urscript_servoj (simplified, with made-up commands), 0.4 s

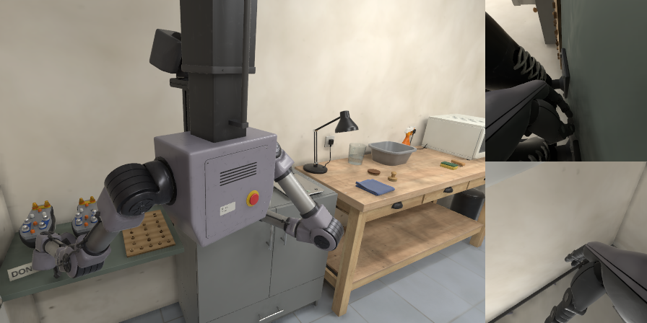R joints -47 18 140 42 64 -153, 237 -423 385, 2 -73 68, 82 40 41, 96, tips 15 -12 123, 26 105 124, 5 106 125, -16 106 122, -40 102 103. L joints 31 16 49 86 -41 -144, 698 313 14, 84 12 -52, -24 96 -17, 1, tips 15 -36 124, 22 -60 125, 5 -44 69, -11 -41 61, -27 -39 55. Torso joints 476. Base. Camera -567 438 813, 69 -64 -34, -67 -74 3
right: servoj([-0.8117, 0.3077, 2.4354, 0.7311, 1.1181, -2.6623])
right: rq_move(0)
right: set_thumb([0.015, -0.012, 0.123])
right: set_index([0.026, 0.105, 0.124])
right: set_middle([0.005, 0.106, 0.125])
right: set_ring([-0.016, 0.106, 0.122])
right: set_little([-0.040, 0.102, 0.103])
left: servoj([0.5347, 0.2737, 0.8539, 1.5007, -0.7092, -2.5154])
left: rq_move(252)
left: set_thumb([0.015, -0.036, 0.124])
left: set_index([0.022, -0.060, 0.125])
left: set_middle([0.005, -0.044, 0.069])
left: set_ring([-0.011, -0.041, 0.061])
left: set_little([-0.027, -0.039, 0.055])
set_torso([0.476])
set_base([0.000, 0.000, 0.0000])

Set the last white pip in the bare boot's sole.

right: servoj([-0.8130, 0.3076, 2.4358, 0.7307, 1.1185, -2.6620])
left: servoj([0.4768, 0.2825, 0.9533, 1.4642, -0.7063, -2.4464])
left: rq_move(255)
left: set_thumb([0.016, -0.039, 0.123])
left: set_index([0.022, -0.054, 0.124])
